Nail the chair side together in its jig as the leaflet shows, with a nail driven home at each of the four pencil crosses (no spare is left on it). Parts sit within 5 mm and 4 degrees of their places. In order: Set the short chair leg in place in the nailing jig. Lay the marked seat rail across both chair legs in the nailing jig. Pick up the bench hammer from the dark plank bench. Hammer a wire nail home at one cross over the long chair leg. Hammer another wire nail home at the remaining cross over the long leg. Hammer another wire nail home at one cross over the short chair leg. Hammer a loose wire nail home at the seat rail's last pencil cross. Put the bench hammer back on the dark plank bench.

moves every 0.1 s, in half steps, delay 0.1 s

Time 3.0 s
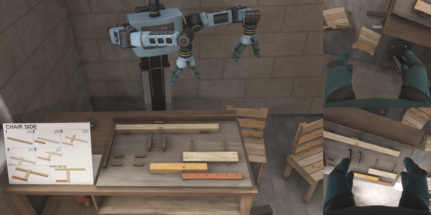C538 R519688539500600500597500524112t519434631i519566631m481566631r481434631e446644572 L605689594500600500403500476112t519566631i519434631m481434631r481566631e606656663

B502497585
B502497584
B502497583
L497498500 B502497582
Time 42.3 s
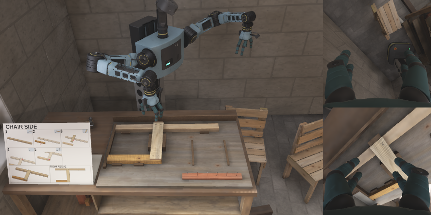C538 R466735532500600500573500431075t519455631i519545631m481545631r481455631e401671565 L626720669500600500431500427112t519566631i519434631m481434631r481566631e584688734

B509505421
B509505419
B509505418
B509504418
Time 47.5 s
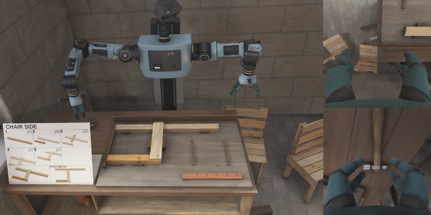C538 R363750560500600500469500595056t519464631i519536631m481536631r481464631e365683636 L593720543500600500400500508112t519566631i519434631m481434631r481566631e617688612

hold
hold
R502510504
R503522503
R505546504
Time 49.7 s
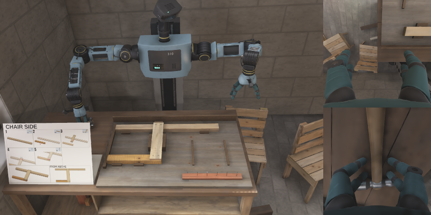C538 R363769561500600500471500596042t519471631i519529631m481529631r481471631e364692634 L593720543500600500400500508112t519566631i519434631m481434631r481566631e617688612

Rt500504500i500495500m500495500r500505500
R500498503t500504500i500495500m500495500r500505500
Rt500504500i500495500m500495500r500505500
Rt500504500i500495500m500495500r500505500
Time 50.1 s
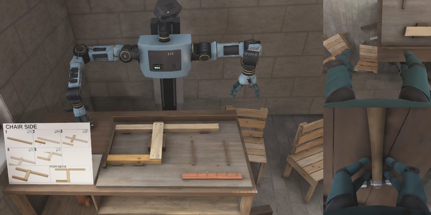C538 R363769561500600500471500596033t519475631i519525631m481524631r481475631e364692634 L593720543500600500400500508112t519566631i519434631m481434631r481566631e617688612

Rt500504500i500495500m500495500r500505500
Rt500504500i500495500m500495500r500505500
Rt500504500i500495500m500495500r500505500
Rt500504501i500495500m500499500r500499500
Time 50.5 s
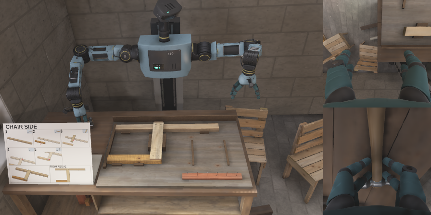C538 R363769561500600500471500596021t519481631i519518631m481519631r481481631e364692634 L593720543500600500400500508112t519566631i519434631m481434631r481566631e617688612

Rt500503499i500493498m500493498r500507498
Rt500513495i500478490m500477490r500523490
R500496503t500522489i500466480m500464480r500536480
R500480503t500525487i500462476m500461476r500539476
R502462501i500463476
R502436501t500523488
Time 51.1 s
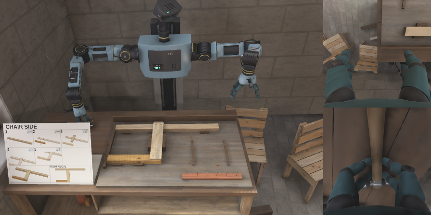C538 R363768561500600500471500596016t519484630i519516631m481517631r481483631e364691634 L593720542500600500400500508112t519566631i519434631m481434631r481566631e617688612

R502418501m500462476
R500422503
R502440501
R500466503
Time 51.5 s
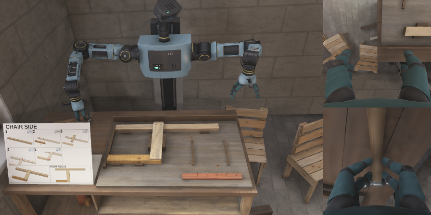C538 R363756561500600500471500596016t519484630i519516631m481517631r481483631e364685636 L593720543500600500400500508112t519566631i519434631m481434631r481566631e617688612

hold
hold
hold
R502494501
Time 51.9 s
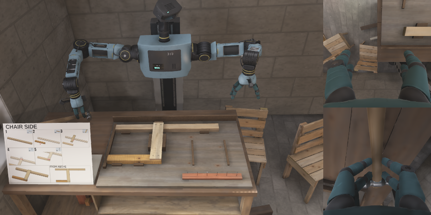C538 R363753561500600500471500596016t519484630i519516631m481517631r481483631e364684636 L593720543500600500400500508112t519566631i519434631m481434631r481566631e617688612

R502486501e501486498 L502490504e500490500
R502474501e501472498 L500478503e500478500
R502466504e500466500 L502470501e498468499
R502472504e500474500 L502476501e500472497
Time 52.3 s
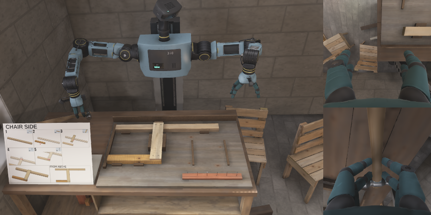C538 R363750561500600500471500596016t519484630i519516631m481517631r481483631e365682636 L593718543500600500400500508112t519566631i519434631m481434631r481566631e617687612

Re500486500
hold
hold
hold
L502498504
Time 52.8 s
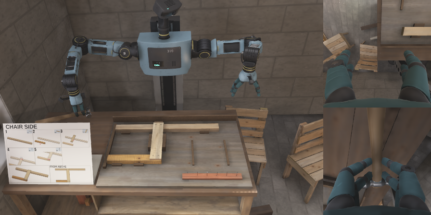C538 R363748561500600500471500596016t519484630i519516631m481517631r481483631e365678636 L593716542500600500400500508112t519566631i519434631m481434631r481566631e617684612

hold
R502494504499496502500
R502494504499492502500
R503490505500482500500
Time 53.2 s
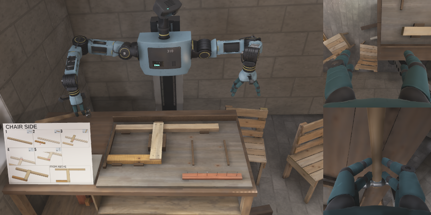C538 R363748561500600500470500595016t519484630i519516631m481517631r481483631e365678636 L593716543500600500400500508112t519566631i519434631m481434631r481566631e617684612

R505488507498472499500
R506484508498460499500
R507482511500454500500
R507480511500450500500
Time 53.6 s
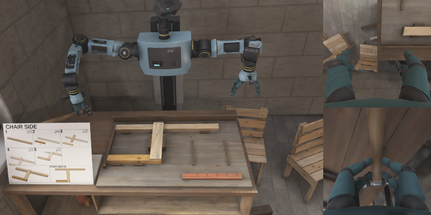C538 R364747562500600500452500588016t519484630i519516631m481517631r481483631e365676637 L593716543500600500400500508112t519566631i519434631m481434631r481566631e617684612

R507482511500450500500
R507482511500450500500
R505482512500450500500
R508480512498450499500
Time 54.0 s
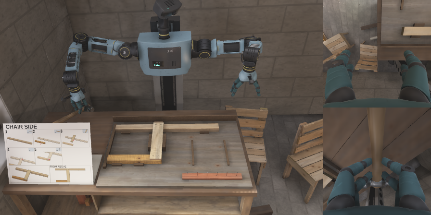C538 R365744564500600500425500566016t519484630i519516631m481517631r481483631e366674639 L593716543500600500400500508112t519566631i519434631m481434631r481566631e617684612

R508480512498450499500
R507482511500452500500
R507482511500452500500
R507482511500450500500
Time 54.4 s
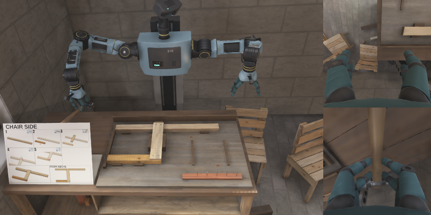C538 R366741565500600500408500540016t519484630i519516631m481517631r481483631e367672641 L593716543500600500400500508112t519566631i519434631m481434631r481566631e617684612

R507482511500450500500
R505482512500450500500
R505482512500450500500
R508482512500450500500
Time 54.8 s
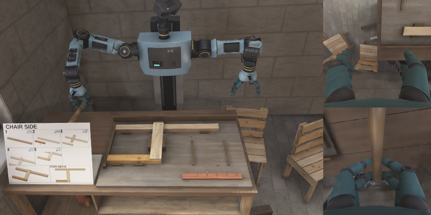C538 R367738567500600500400500510016t519484630i519516631m481517631r481483631e367670643 L593716543500600500400500508112t519566631i519434631m481434631r481566631e617684612

R508480512500450500500
R507480511500450500500
R507482511500450500500
R507482511501450498500
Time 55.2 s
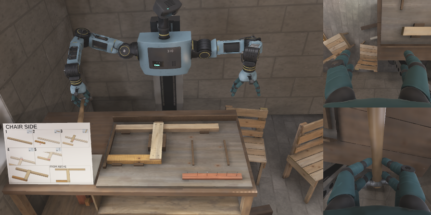C538 R368736568500600500402500482016t519484630i519516631m481517631r481483631e368669644 L593716543500600500400500508112t519566631i519434631m481434631r481566631e617684612

R507482511501450498500
R507482511498450499500
R507482511498452499500
R507482511500452500500
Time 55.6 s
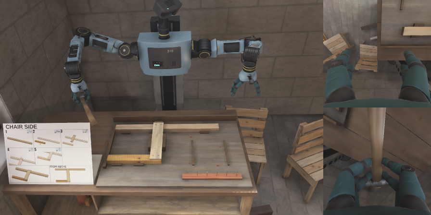C538 R369733570501600499414500450016t519484630i519516631m481517631r481483631e368669646 L593716543500600500400500508112t519566631i519434631m481434631r481566631e617684612

R507482514500450500500
R507482511500450500500
R507482511500450500500
R507482511500450500500
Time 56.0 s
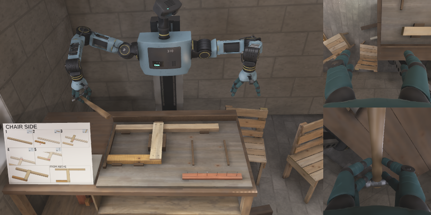C538 R370731572501600500433500426016t519484630i519516631m481517631r481483631e369668648 L593716543500600500400500508112t519566631i519434631m481434631r481566631e617684612

R507482511500450500500
R507482511500450500500
R507480511500450500500
R507482514501450498500
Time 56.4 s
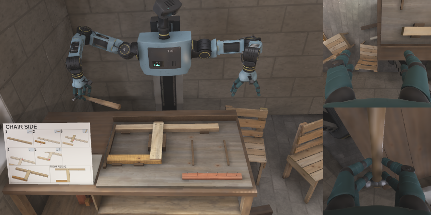C538 R371728573501600500456500410016t519484630i519516631m481517631r481483631e369668649 L593716543500600500400500508112t519566631i519434631m481434631r481566631e617684612

R508482512501452498500
R515482507501456496500
R530482499499462489500
R553482487497472479500
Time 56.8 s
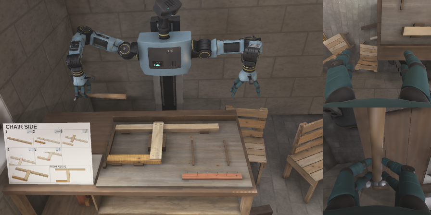C538 R373726574502600501484501401016t519484630i519516631m481517631r481483631e369668651 L593716543500600500400500508112t519566631i519434631m481434631r481566631e617684612

R576482476496484465500
R594482467497492455500
R602482461498498451500
R606482459498500451500
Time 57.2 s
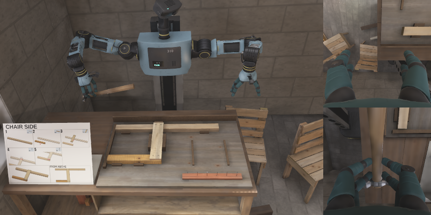C538 R389723569527596499495501400016t519484630i519516631m481517631r481483631e366676645 L593716543500600500400500508112t519566631i519434631m481434631r481566631e617684612

R608482460496500449500
R608482460497500448500
R608482460497500448500
R609484459497500448500
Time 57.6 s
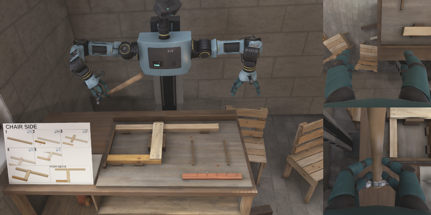C538 R406720562552586498495501400016t519484630i519516631m481517631r481483631e364683639 L593716543500600500400500508112t519566631i519434631m481434631r481566631e617684612

R609486459497500448500
R610488460497500448500
R609494462497500448500
R609502462497500448500
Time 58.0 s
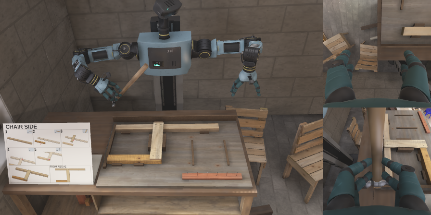C538 R429718554578563498497500400016t519484630i519516631m481517631r481483631e364697627 L593716543500600500400500508112t519566631i519434631m481434631r481566631e617684612

R609510459497500448500
R609518459497500448500
R609522459497502448500
R610524460499502449500
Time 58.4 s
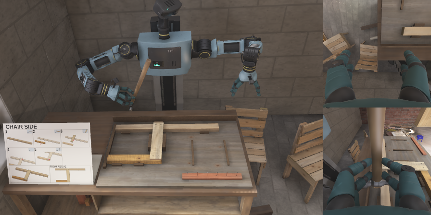C538 R446720547592539498498500400016t519484630i519516631m481517631r481483631e367708620 L593716543500600500400500508112t519566631i519434631m481434631r481566631e617684612

R610526460499502449500
R602532464499500452500t500522489m500462475
R587544469498500459500
R562560480499500470500e559566480
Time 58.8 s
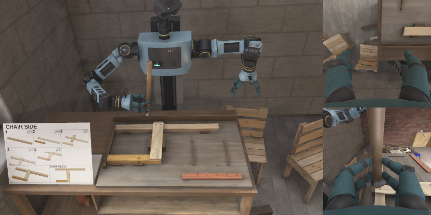C538 R467725539600507498498499400016t519484630i519516631m481517631r481483631e381729610 L593716542500600500400500508112t519566631i519434631m481434631r481566631e617684612

R538580490e545548494
R517586499501502493500e531534503
R504574501
R500556503
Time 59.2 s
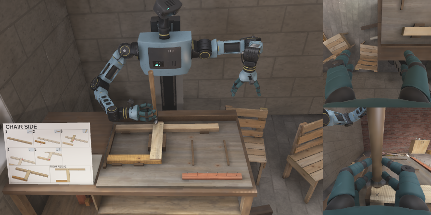C538 R472738537600499498498499400016t519483630i519516630m481517631r481483631e387735609 L593716543500600500400500508112t519566631i519434631m481434631r481566631e617684612

R499538502
R500524503
R500512503
R499506502
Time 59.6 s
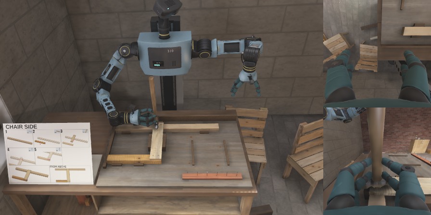C538 R472745537600499497497499400016t519483630i519516630m481517631r481483631e389738610 L593716543500600500400500508112t519566631i519434631m481434631r481566631e617684612

hold
hold
hold
Lt500505498i500495498m500501499r500499499
R497502503 Lt500515492i500486493m500504501r500496501
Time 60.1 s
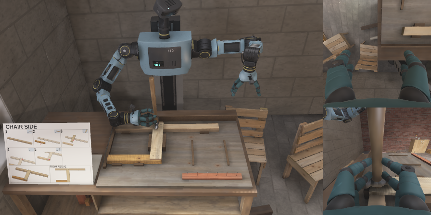C538 R472745537600499497497499400016t519483630i519516631m481517631r481483631e389738610 L593716543500600500400500508112t519566631i519434631m481434631r481566631e617684612

Lt500524486i500485492m500516505r500484505
Li500485491m500516504r500484504
Li500487491m500517504r500483504
Li500490492m500517502r500483502
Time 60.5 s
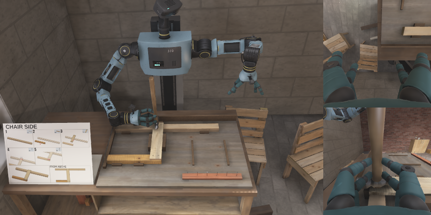C538 R472745537600499497497499400016t519483630i519516631m481517631r481483631e389738610 L593716543500600500400500508112t519589618i519418623m481447635r481553635e617684612

Li500493495m500517501r500483501
Lm500515500r500485500
Lm500511500r500489500
Lm500509499r500491499
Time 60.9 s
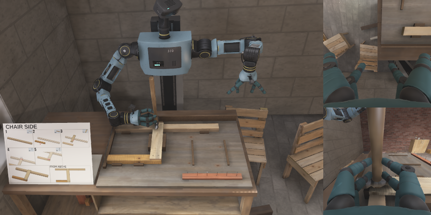C538 R472745537600499497497499400016t519483630i519516631m481517631r481483631e389738610 L593716543500600500400500508112t519591617i519410617m481465636r481535636e617684612

Lm500507499r500493499
Lm500505498r500494498
Lm500505498r500495498
Lm500505498r500495498
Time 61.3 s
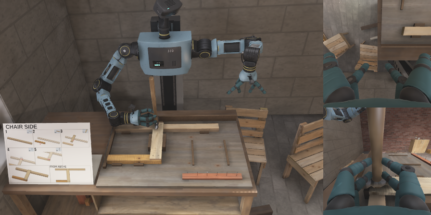C538 R472745537600499497497499400016t519483630i519516631m481517631r481483631e389738610 L593716543500600500400500508112t519591617i519409617m481474634r481526634e617684612

Lm500505498r500495498
L497498503m500505498r500495498
Lm500504498r500496498
L497496503
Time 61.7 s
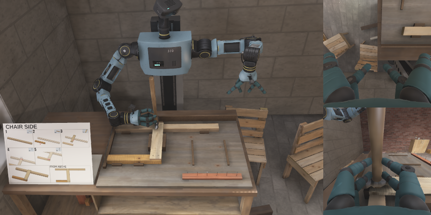C538 R472745537600499497497499400016t519483630i519516631m481517631r481483631e389738610 L593716543500600500400500508112t519591617i519409617m481478632r481521632e617684612

hold
L497498503
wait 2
L497498500
L490500494497504503500
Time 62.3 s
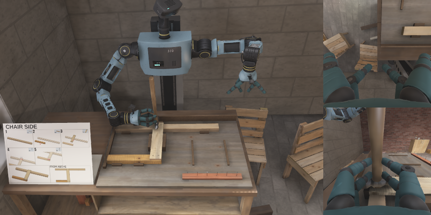C538 R472745537600499497497499400016t519483630i519516631m481517631r481483631e389738610 L593716543500600500400500508112t519591617i519409617m481480631r481519631e617684612

L476502482493510508500
L456506465485518514500
L436508448480526520500
L415508433472532526500
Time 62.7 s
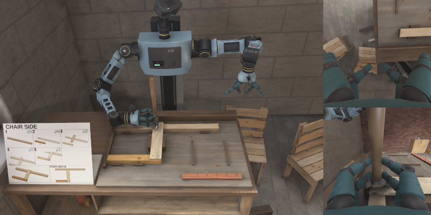C538 R472745537600499497497499400016t519483630i519516631m481517631r481483631e389738610 L590716540496600497401496513112t519591617i519409617m481480631r481519631e616682611

L393506419466536531500
L371504408459540539500
L355502399452540543500e478472455
L342496396446538548500e472472447
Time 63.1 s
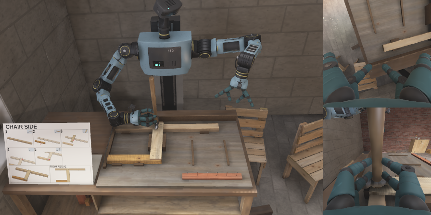C538 R472745537600499497497499400016t519483630i519516631m481517631r481483631e389738610 L572718525477596482408484536112t519591617i519409617m481480631r481519631e614677605

L334490392440532549500e467478440
L333486394436524550500e464486438
L340486395434514549500e459496431
L356486398434502546500e455504430
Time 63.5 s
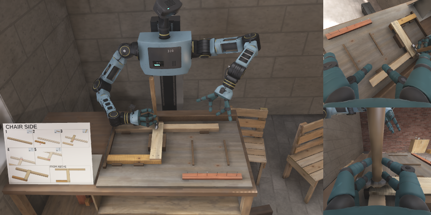C538 R472745537600499497497499400016t519483630i519516631m481517631r481483631e389738610 L542717505446575462424477561112t519591617i519409617m481480631r481519631e608672594

L376492402435490542500e449516425
L399500409438478536500
L424514419444468526500e445536429
L447526433452460519500e444538436
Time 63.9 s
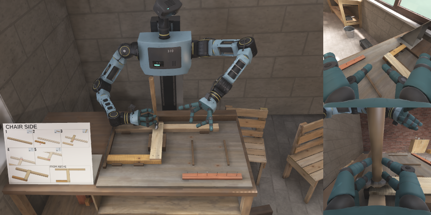C538 R472745537600499497497499400016t519483630i519516631m481517631r481483631e389738610 L517715485434536435427484566112t519591617i519409617m481480631r481519631e596674578

L470538446461452512500e444542442
L487548460468450504500e448546450
L498552475476452498500e450544457
L505554488484456494500e456542465
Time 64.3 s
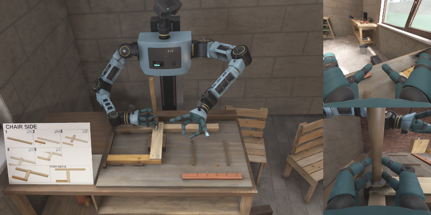C538 R472745537600499497497499400016t519483630i519516631m481517631r481483631e389739610 L512721474453515413412492547112t519591617i519409617m481480631r481519631e587681569

L508548497488462492500e462534473
L510538501494470492500e470530480
L507528504497480495500
L505514504498488496500
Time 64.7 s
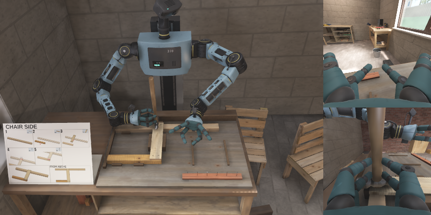C538 R472745537600499497497499400016t519483630i519516631m481517631r481483631e389739610 L514729473473511404404499527112t519591617i519409617m481480631r481519631e582686565

hold
L502500501
hold
hold
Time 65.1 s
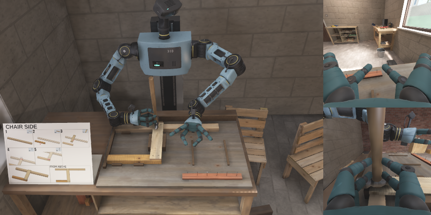C538 R472745537600499497497499400016t519483630i519516631m481517631r481483631e389739610 L514730473477511403403500523112t519591617i519409617m481480631r481519631e582687565

hold
L497508497
L497520492
L494540482
L492558472
